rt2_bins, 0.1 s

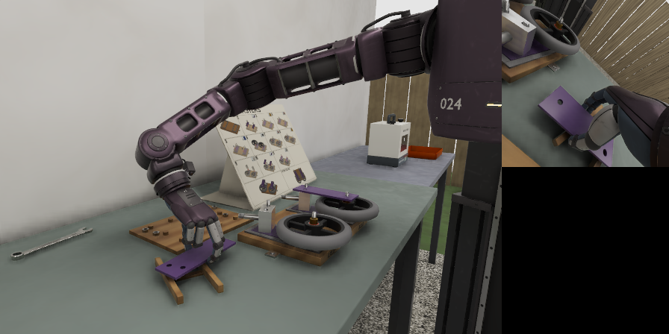R 445 -245 29, 0 0 -100, -50 87 0, 45, tips 13 9 105, 20 67 105, 6 67 106, -8 35 48, -18 34 44. Base. Camera 613 312 307, -42 -88 -21, -90 43 1

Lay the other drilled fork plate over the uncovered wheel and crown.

0 128 128 131 128 128 128 159 128 128 128 128 128 128 128 128 128 128 128 128 128 129 127 128 128 128
